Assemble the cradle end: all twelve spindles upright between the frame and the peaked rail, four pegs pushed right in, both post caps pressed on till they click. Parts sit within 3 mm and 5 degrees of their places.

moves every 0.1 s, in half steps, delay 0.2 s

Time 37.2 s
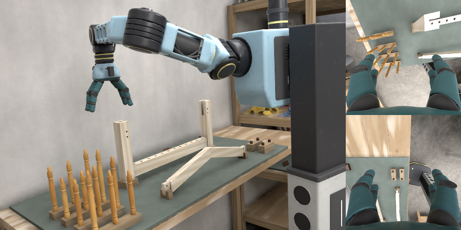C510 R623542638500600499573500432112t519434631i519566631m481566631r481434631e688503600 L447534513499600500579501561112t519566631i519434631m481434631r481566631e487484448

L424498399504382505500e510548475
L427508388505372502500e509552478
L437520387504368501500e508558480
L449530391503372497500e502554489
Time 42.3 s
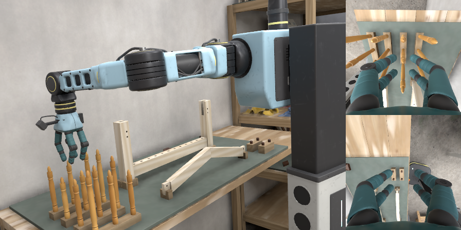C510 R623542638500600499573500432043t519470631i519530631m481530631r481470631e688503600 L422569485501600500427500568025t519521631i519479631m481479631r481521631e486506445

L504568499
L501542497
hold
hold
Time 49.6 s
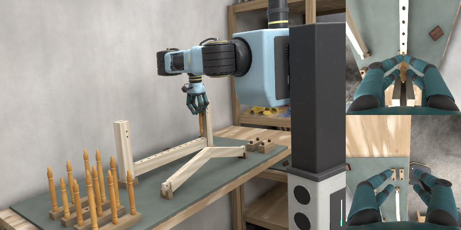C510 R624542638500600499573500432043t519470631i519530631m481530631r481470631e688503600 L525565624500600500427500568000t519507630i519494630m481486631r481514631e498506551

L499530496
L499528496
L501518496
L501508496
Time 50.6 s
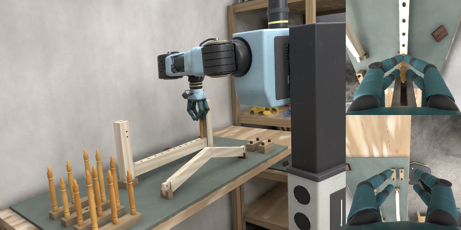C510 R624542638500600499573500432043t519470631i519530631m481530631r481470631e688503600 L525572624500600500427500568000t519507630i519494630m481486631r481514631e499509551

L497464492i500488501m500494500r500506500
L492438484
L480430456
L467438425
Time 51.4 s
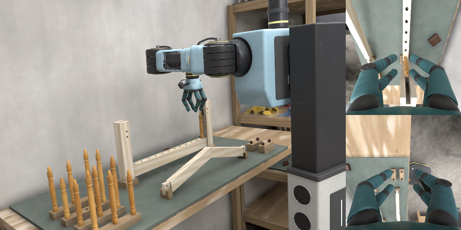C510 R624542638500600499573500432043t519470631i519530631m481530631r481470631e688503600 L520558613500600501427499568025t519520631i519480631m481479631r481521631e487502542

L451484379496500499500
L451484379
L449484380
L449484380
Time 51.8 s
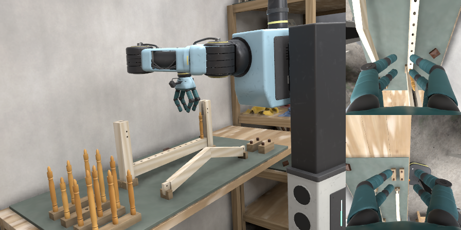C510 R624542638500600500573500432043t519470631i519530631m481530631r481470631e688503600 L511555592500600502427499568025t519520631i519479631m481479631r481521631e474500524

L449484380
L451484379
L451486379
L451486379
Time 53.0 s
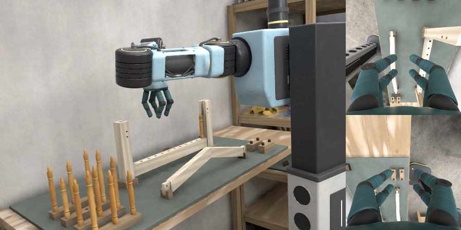C510 R623542638500600500573500432043t519470631i519530631m481530631r481470631e688503600 L484546528500600501427499568025t519520631i519479631m481479631r481521631e480505452

L452498381e606484420
Re498498501 L451500379e606464435
L451508379e600472448
L451516379
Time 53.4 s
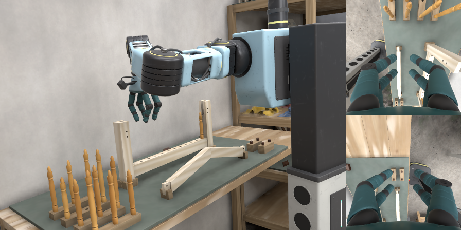C510 R623542638500600500573500432043t519470631i519530631m481530631r481470631e688503600 L475545507500600501427500568025t519520631i519479631m481479631r481521631e498507435

L452528383
L454540389
L461558408e544506487
L471574430e529510492
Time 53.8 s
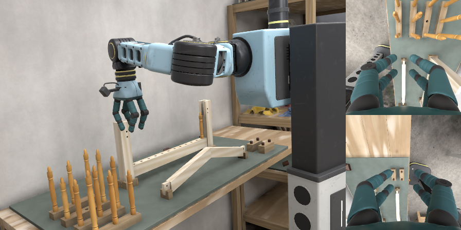C510 R623542638500600500573500432043t519470631i519530631m481530631r481470631e688503600 L466548485501600501427500568025t519520631i519479631m481479631r481521631e515504427

Re500502500 L483584459e516512497
L493588479e508510499
Re500500500 L498588494e498510501
L501588497e492508503
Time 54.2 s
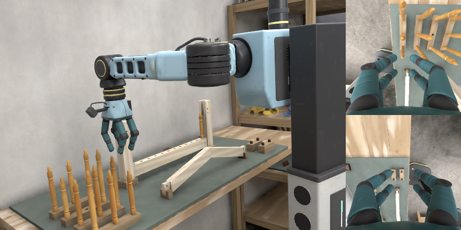C510 R623542638500600500573500432043t519470631i519530631m481530631r481470631e688503600 L461560472501600501427500568025t519520631i519479631m481479631r481521631e521505426

L502578499e491512503
L501566497
L501540497
L502518499
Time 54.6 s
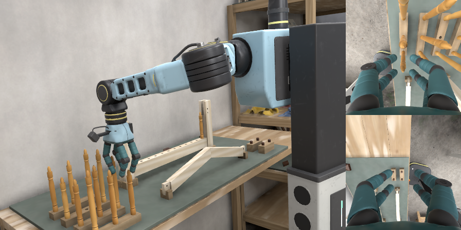C510 R623542638500600500573500432043t519470631i519530631m481530631r481470631e688503600 L460576471501600500427501568025t519520631i519479631m481479631r481521631e520507426

hold
hold
hold
hold
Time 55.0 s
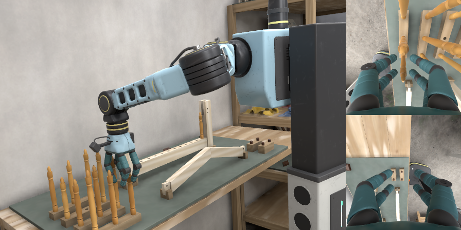C510 R623542638500600500573500432043t519470631i519530631m481530631r481470631e688503600 L460582471500600500427500568025t519520631i519479631m481479631r481521631e519508426

hold
hold
L500500500
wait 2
L500502500t500494500i500506500m500506500r500494500
L503502501
L503504501t500494500i500506500m500506500r500494500
Lt500494500i500506500m500506500r500494500e494490502
Lt500494500i500506500m500506500r500494500
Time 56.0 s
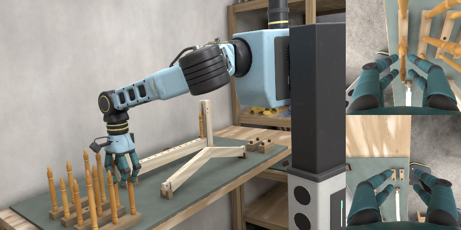C510 R623542638500600500573500432043t519470631i519530631m481530631r481470631e688503600 L460582471500600500427500568017t519516631i519483632m481483631r481517631e519508426

Lt500494500i500506500m500501500r500499500
Lt500494500i500506500m500500499r500500499
Lt500495500i500506500
Lt500498498i500505497m500509497r500491497
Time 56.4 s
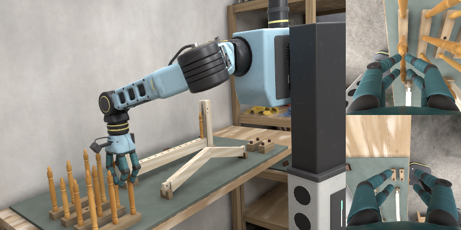C510 R623542638500600500573500432043t519470631i519530631m481530631r481470631e688502600 L460582472500600500427500568003t519509631i519490632m481485632r481515632e518507427

Lt500496496i500509495m500514495r500486495
Lt500499498i500504497m500509497r500491497
Lm500508498r500492498
Li500502499
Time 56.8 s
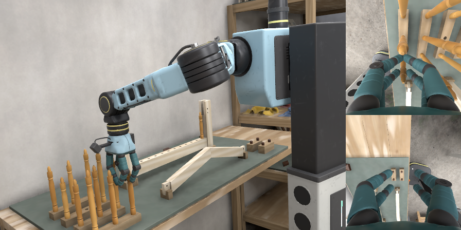C510 R623542638500600500573500432043t519470631i519530631m481530631r481470631e688503600 L460582472500600500427500568000t519506630i519494631m481486631r481514631e518507427

hold
L501496497e499488498
L501486497m500508497e500482500
L500460500
L500430500
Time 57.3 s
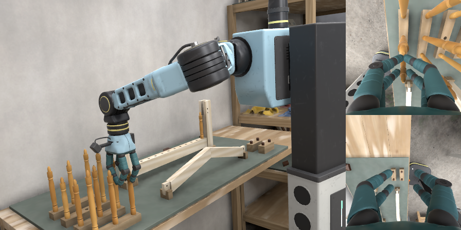C510 R623542638500600500573500432043t519470631i519530631m481530631r481470631e688503600 L461582471500600500427500568000t519507630i519493630m481486632r481514632e518506427

Re498500501 L503402501e518484496
L510388509e518488496
L528408537e508494497
L543440568
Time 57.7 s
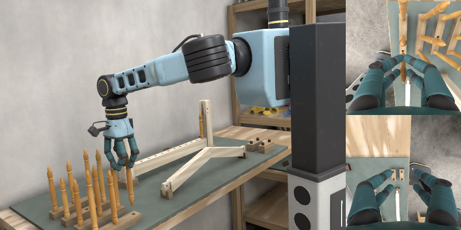C510 R623542638500600500573500432043t519470631i519530631m481530631r481470631e688503600 L461569472500600500427500568000t519507630i519493630m481486632r481514632e520502426

L543472599
L535488617
L526498627e398504536
L523500630e388510548
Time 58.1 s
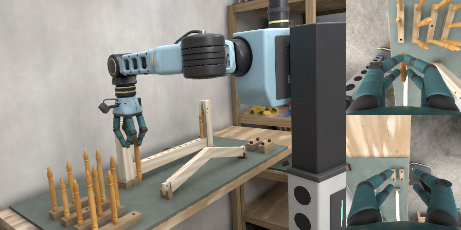C510 R624542638500600500573500432043t519470631i519530631m481530631r481470631e688503600 L467558485499600499427500568000t519507630i519493630m481486632r481514632e519501426

L523500632
L525498631
L524500629
L524500629
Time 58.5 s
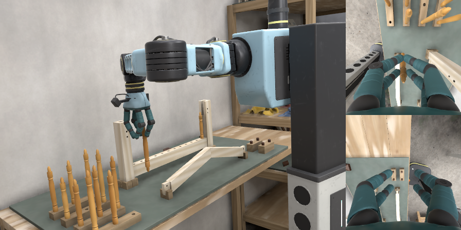C510 R623542638500600500573500432043t519470631i519530631m481530631r481470631e688503600 L471558508500600499427501568000t519507630i519493630m481486632r481514632e499502435

L528500628
L533500628
L540500626
L548500623
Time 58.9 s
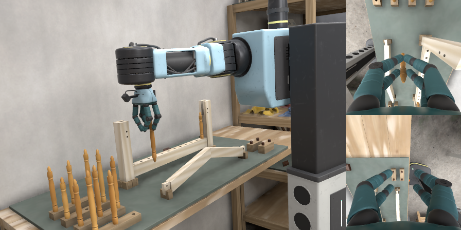C510 R623542638500600500573500432043t519470631i519530631m481530631r481470631e688503600 L475558532500600499427501568000t519507630i519493630m481486632r481514632e479503453

L555500620
L563500618e471508633
R501498497 L566500615e484498635
L566500615e495496631
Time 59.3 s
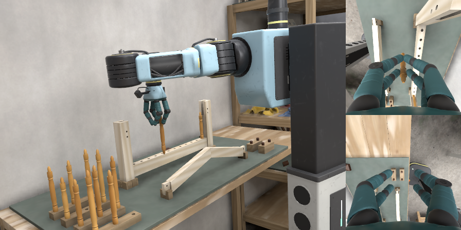C510 R623542638500600500573500432043t519470631i519530631m481530631r481470631e688503600 L484558554500600499427501568000t519507630i519493630m481486632r481514632e468506477

L566502615e507496633
L566502615
L565500613
L567500612
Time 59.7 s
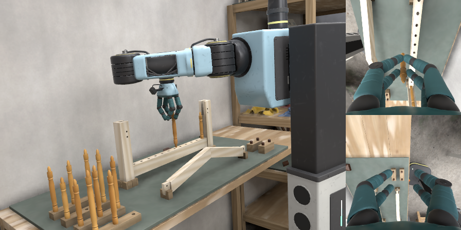C510 R623542638500600500573500432043t519470631i519530631m481530631r481470631e688503600 L495559575500600499427501568000t519507630i519493630m481486632r481514632e467506501

L567500612
L565502613
L565502611
L560506604
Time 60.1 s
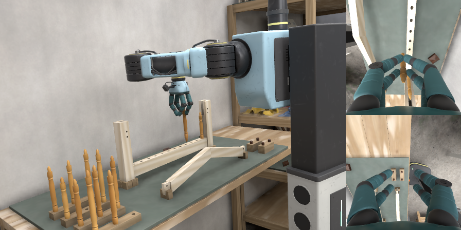C510 R623542638500600500573500432043t519470631i519530631m481530631r481470631e688504600 L507559596500600498427501568000t519507630i519493630m481486632r481514632e474506524

L548514583
L533518558
L518514532
hold
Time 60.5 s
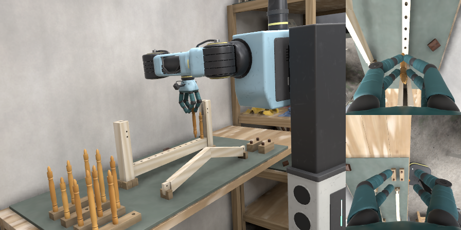C510 R624542638500600500573500432043t519470631i519530631m481530631r481470631e688504600 L517561614500600498427501568000t519507630i519493630m481486632r481514632e487507542

hold
hold
hold
L497502499
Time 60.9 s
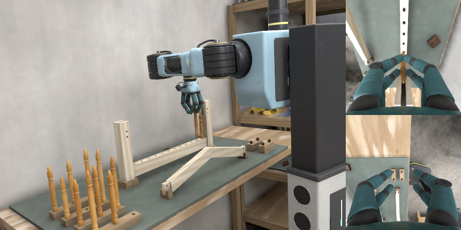C510 R623542638500600500573500432043t519470631i519530631m481530631r481470631e688504600 L518562617500600499427500568000t519507630i519493630m481486632r481514632e490507545

L496504499
L496506499
L496508499
L497514499
L499522498
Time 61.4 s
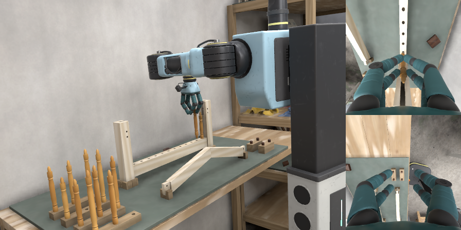C510 R624542638500600500573500432043t519470631i519530631m481530631r481470631e688504600 L518563617500600500427500568000t519507630i519493630m481486632r481514632e490508545

L499528498
L499528498
L499520496
hold
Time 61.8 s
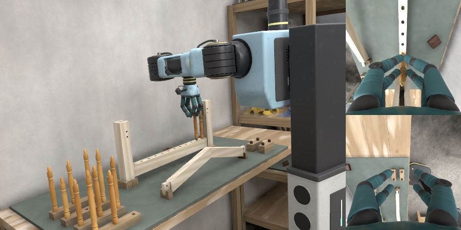C510 R624542638500600500573500432043t519470631i519530631m481530631r481470631e688504600 L517567617500600500427500568000t519507630i519493630m481486632r481514632e491509546

hold
hold
hold
L499498498t500499500i500501499m500506498r500493497
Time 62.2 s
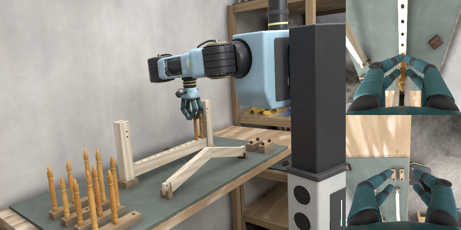C510 R624542638500600500573500432043t519470631i519530631m481530631r481470631e688504600 L517569617500600500427500568000t519507630i519493630m481486632r481514632e491510545

Lt500505500i500495500m500501498r500499498
L499496498t500511501i500489501m500495499r500505499
L501490496t500513501i500487501m500494500r500506500
L499464492m500494500r500506500
L494438483r500503500
L471430459
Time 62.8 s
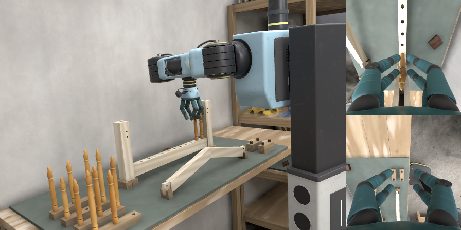C510 R623542638500600500573500432043t519470631i519530631m481530631r481470631e688504600 L517569618500600500427500568016t519517631i519485631m481483631r481518631e491510545

L447438434
L426458416
L416472407
L411482404
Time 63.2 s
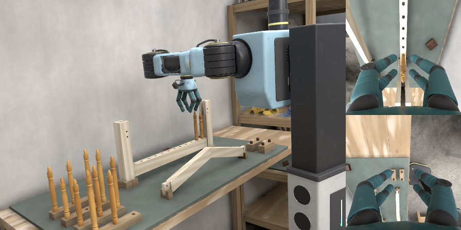C510 R624542638500600500573500432043t519470631i519530631m481530631r481470631e688504600 L513558612500600500427499568025t519521631i519479631m481479631r481520631e485506540

L412484402
L412484402
L412484402
L410484402
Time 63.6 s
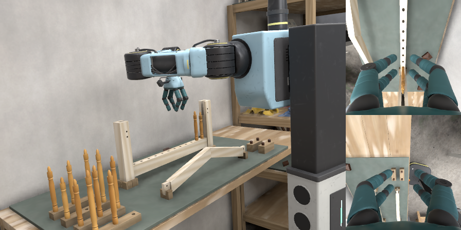C510 R623542638500600500573500432043t519470631i519530631m481530631r481470631e688504600 L498553595500600501427499568025t519521631i519479631m481479631r481520631e473504522

L410484402
L410484402
L412486402
L412486402
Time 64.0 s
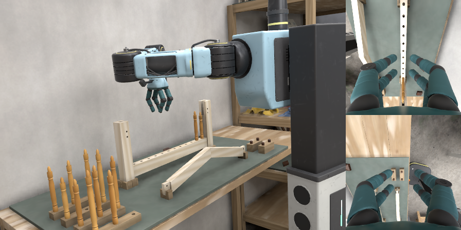C510 R623542638500600500573500432043t519470631i519530631m481530631r481470631e688504600 L482550578500600501427499568025t519521631i519479631m481479631r481520631e467504503

L412486402
L413484403
L413486403
L410488402
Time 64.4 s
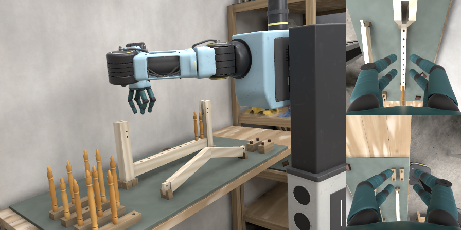C510 R623542638500600500573500432043t519470631i519530631m481530631r481470631e688504600 L466548561500600501427500568025t519521631i519479631m481479631r481520631e467504484

L410492402
L412494402
L413498403
L413502403
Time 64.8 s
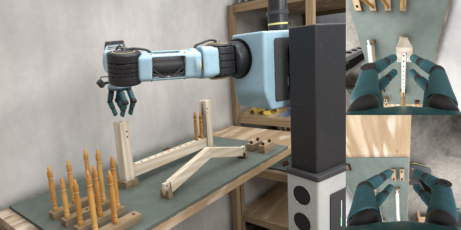C510 R623542638500600500573500432043t519470631i519530631m481530631r481470631e688504600 L450545543501600500427500568025t519521631i519479631m481479631r481520631e470504470

L413508403
L413516403
L415522403
L415526405
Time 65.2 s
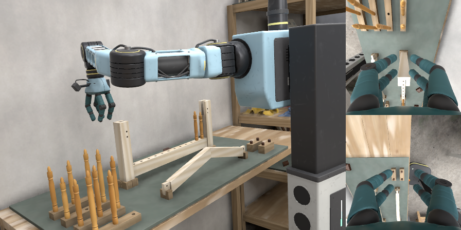C510 R623542638500600500573500432043t519470631i519530631m481530631r481470631e688504600 L434546526501600500427500568025t519521631i519479631m481479631r481520631e474504462

L416530407
L421538413
L430550423
L454566446
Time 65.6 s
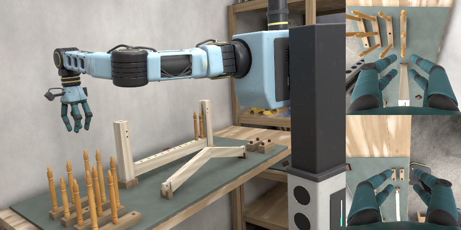C510 R623542638500600500573500432043t519470631i519530631m481530631r481470631e688504600 L418550509501600500427500568025t519521631i519479631m481479631r481520631e475504459

L476580468
L492588488m500501500
L499588496
L502580499
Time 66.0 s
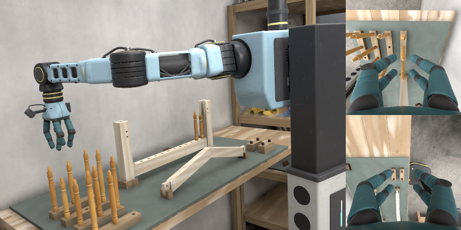C510 R623542638500600500573500432043t519470631i519530631m481530631r481470631e688504600 L408562499501600500427501568025t519521631i519479631m481479631r481520631e475505461

L503568497
L503542497
hold
hold
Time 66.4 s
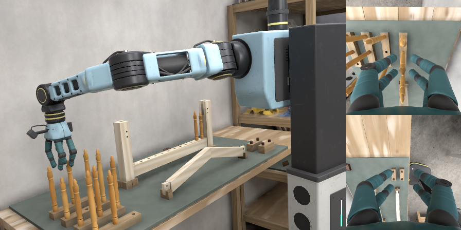C510 R623542638500600500573500432043t519470631i519530631m481530631r481470631e688504600 L408577498501600500427501568025t519521631i519479631m481480631r481520631e474507462

hold
hold
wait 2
L503498501
hold
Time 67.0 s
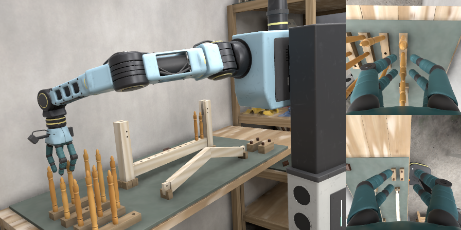C510 R623542638500600500573500432043t519470631i519530631m481530631r481470631e688504600 L408579498500600500427500568025t519521631i519479631m481480631r481520631e474507462

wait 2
L503500497t500494500i500506500m500505500r500494500
L503502497
L503504497t500494500i500506500m500505500
Lt500494500i500506500m500505500r500494500
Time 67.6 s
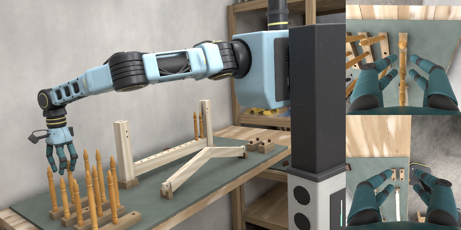C510 R623542638500600500573500432043t519470631i519530631m481530631r481470631e688504600 L408579498500600500427500568023t519519631i519480631m481481631r481519631e474507462

Lt500494500i500506500m500505500r500494500
Lt500494500i500506500m500500499r500499500
Lt500494499i500506499m500500499r500500499
L501500497t500495500i500506500
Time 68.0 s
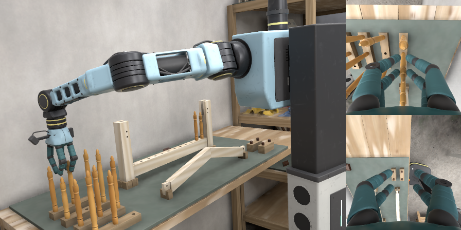C510 R623542638500600500573500432043t519470631i519530631m481530631r481470631e688504600 L408580498500600500427500568007t519511631i519488631m481485632r481514632e474507462

Lt500498499i500503499m500505499r500493498
Lt500496497i500507496m500510497r500488496
Lt500498498i500504497m500506498r500492498
Li500503498m500506498
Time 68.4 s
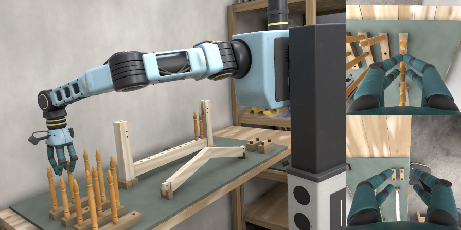C510 R623542638500600500573500432043t519470631i519530631m481530631r481470631e688504600 L408580498500600500427500568000t519506631i519493632m481484631r481514631e474507462

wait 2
L502494499
L502484499
L502460499
L504432499
L504404499
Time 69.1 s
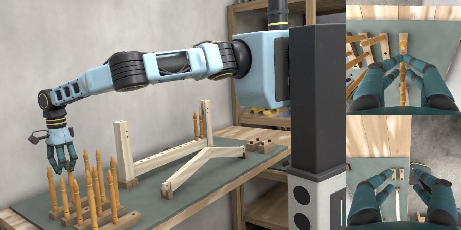C510 R623542638500600500573500432043t519470631i519530631m481530631r481470631e688504600 L408579498500600500427500568000t519506630i519493630m481485631r481513631e474507462

L510390499
L540406492
L573434496
L593464518
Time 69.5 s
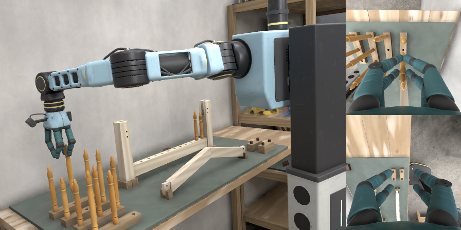C510 R623542638500600500573500432043t519470631i519530631m481530631r481470631e688504600 L409564498500600500427500568000t519506630i519493630m481485631r481513632e475505459

L600484548
L602496568
L606500571e510504486
L612500558
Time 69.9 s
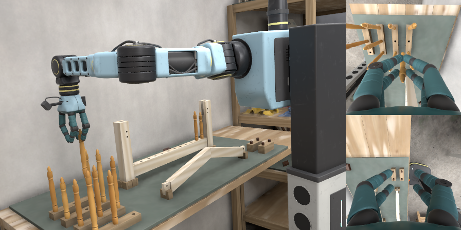C510 R623542637500600500573500432043t519470631i519530631m481530631r481470631e688504600 L423555501499600500427499568000t519506630i519493630m481485631r481513632e481502451

L619500543
L623500542
L617500550
L605500569
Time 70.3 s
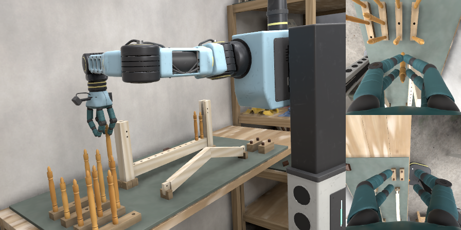C510 R623542638500600500573500432043t519470631i519530631m481530631r481470631e688504600 L442555512499600499427499568000t519506630i519493630m481485631r481513632e484502447

L593500584
L586500595
L583502596
L581502599
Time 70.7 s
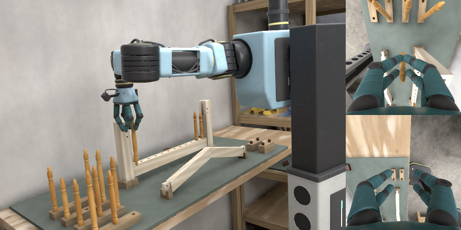C510 R623542638500600500573500432043t519470631i519530631m481530631r481470631e688504600 L461555524499600499427499568000t519506630i519493630m481485631r481513632e482502450

L576500601
L571500604
L568500608e463518623
L564502609e474514624
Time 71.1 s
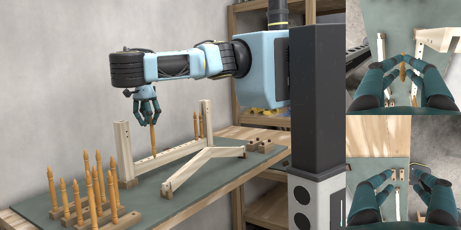C510 R623542638500600500573500432043t519470631i519530631m481530631r481470631e688504600 L476555542499600499427500568000t519506630i519493630m481485631r481513632e472506466

L562500610e485512626
L560502610e497512628
L560502610
L558502609
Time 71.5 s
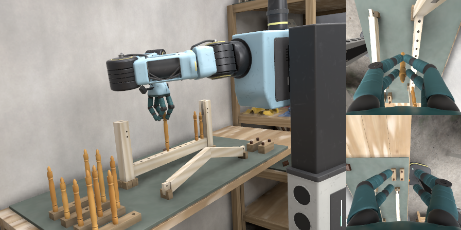C510 R623542638500600500573500432043t519470631i519530631m481530631r481470631e688504600 L487556562500600499427501568000t519506630i519493630m481485631r481513632e467509489

L559500608
L559500608
L558502609
L556504605
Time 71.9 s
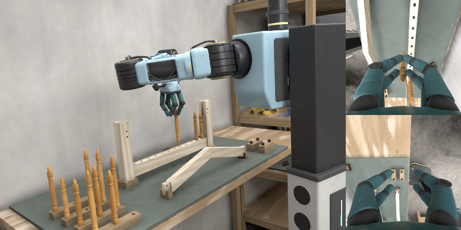C510 R623542638500600500573500432043t519470631i519530631m481530631r481470631e688504600 L498556582500600499427501568000t519506630i519493630m481485631r481513632e469511512

L552508598
L541514579
L528518556
L514514529
